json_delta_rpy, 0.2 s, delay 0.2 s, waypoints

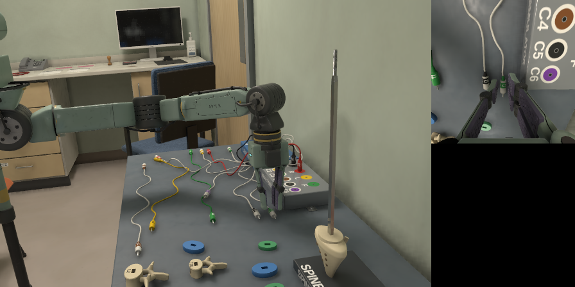R 850 -230 793, 0 -6 -100, 100 1 0, 19. Base. Camera 608 -1082 1221, 13 94 -30, 99 -16 -6

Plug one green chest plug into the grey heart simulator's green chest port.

{"arm": {"position": {"x": 0.1, "y": 0.0, "z": -11.3}, "rotation": {"roll": 0.0, "pitch": -0.1, "yaw": -0.4}, "grip": 0.15}, "base": {"forward": 0.0, "left": 0.1, "turn_left": 0.0}}
